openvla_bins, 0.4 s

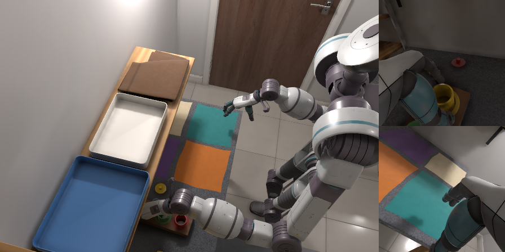R 267 -55 1778, -4 58 82, -97 -21 10, 119, tips 21 -14 152, 30 130 154, 6 130 155. L -201 381 1516, -28 25 93, 89 -31 35, 68, tips 22 -14 153, 30 -103 155, 5 -102 154. Base. Camera 1522, 4 -58 -82

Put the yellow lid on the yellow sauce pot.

128 128 128 128 128 128 255 128 128 128 128 128 128 128 128 128 128 126 125 128 128 128 155 128 128 128 127 128 128 128 128 128 128 128 128
